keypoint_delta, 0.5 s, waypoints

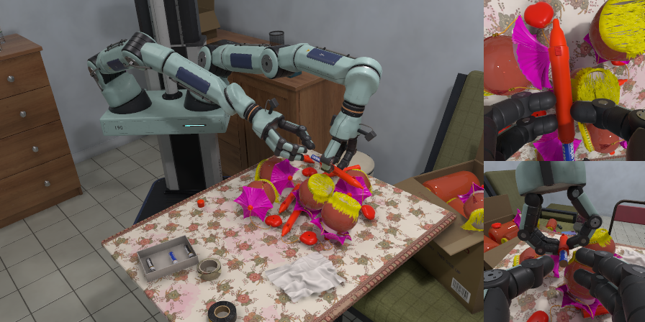R 128 664 1195, 73 37 -58, -62 0 -78, 26, tips 0 -25 177, 15 24 178, -15 23 178. L 202 708 1137, -28 96 -5, -58 -21 -79, 14, tips 0 18 158, 15 -19 160, -15 -18 160. Camera 1562, -4 50 86, 100 8 0

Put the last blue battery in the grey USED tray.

R512506489503501504498501497t500500500i500500500m500500500 L500500500508503511492497489t500490495i500510495m500510495
